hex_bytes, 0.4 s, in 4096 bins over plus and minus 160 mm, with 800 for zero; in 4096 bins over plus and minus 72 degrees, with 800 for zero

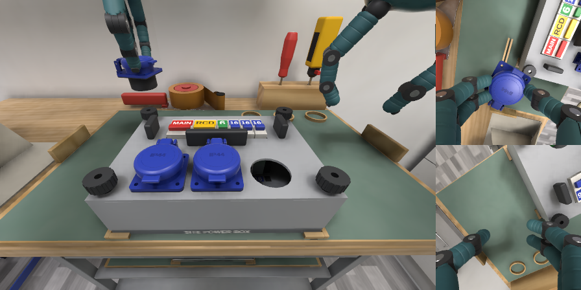R 189 78 209, -1 100 2, -89 -1 45, 49, tips 0 -33 145, 12 32 147, -12 32 146. L -128 45 290, 0 100 1, 23 1 -97, 39, tips 0 28 145, 12 -29 146, -12 -28 146. Base. Head 0 37. Camera 218, 0 60 80, 100 0 0

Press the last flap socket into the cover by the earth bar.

8008008008008008009CA800800800800800800800800800B42C4E7F380D802BACCE6800800800800800800800800800800800800800800
